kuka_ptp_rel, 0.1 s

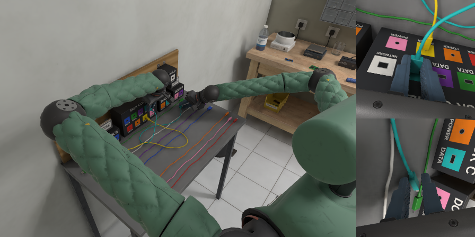R joints 89 47 -104 102 -130 34 -62, 912 -156 27, 65 39 -65, 36 60 72, 18. L joints 105 26 -111 93 -99 73 -90, 890 56 104, 32 12 -94, -36 93 0, 16. Torso joints 586. Camera -11 442 875, 64 -40 -65, -50 -86 3

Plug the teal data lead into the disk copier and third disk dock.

R: PTP_REL {A1 1.45, A2 -0.73, A3 -1.05, A4 -0.27, A5 2.70, A6 1.99, A7 -1.88}
R: GRIP(18.7)
L: GRIP(0.0)
